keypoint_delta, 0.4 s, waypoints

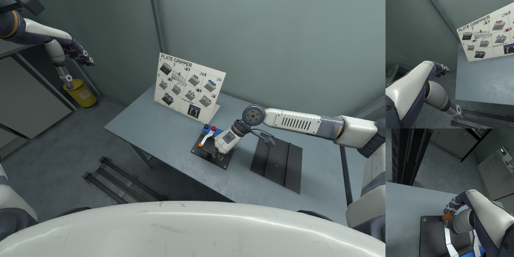R 131 535 233, 0 100 0, -86 0 -52, 11, tips 14 33 125, 24 58 125, 6 59 126, -10 43 56, -22 41 51. L -331 214 354, 0 100 0, -1 0 -100, 96, tips 15 12 123, 21 -106 124, 4 -106 125, -13 -107 122, -28 -104 102. Camera 627, 0 82 58, 100 0 0

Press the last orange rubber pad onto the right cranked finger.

R501501500516500509484500490t500492499i500510500m500510499r501497505l500498505 L500500500
